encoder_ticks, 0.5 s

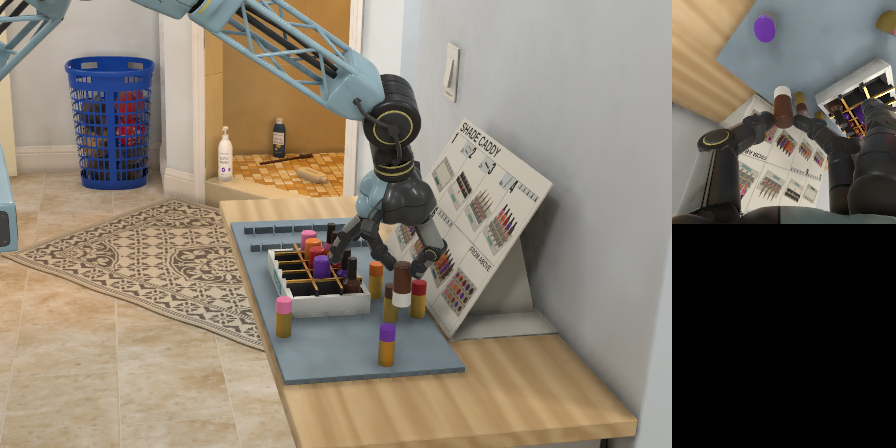R joints 63 49 47 93 -20 45 -144, 735 -321 143, 24 24 -94, -62 78 4, 23, tips 0 -24 175, 30 106 170, 0 22 178, -30 106 171. Torso joints 547. Camera 105 -1649 738, 34 88 -34, 94 -35 4
2767,2608,2579,3104,1819,2555,409,23,0,-24,175,30,106,170,0,22,178,-30,106,171,547

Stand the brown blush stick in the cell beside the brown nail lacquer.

2790,2509,2620,3278,1845,2477,458,8,0,-15,172,30,95,176,0,6,172,-30,99,175,547
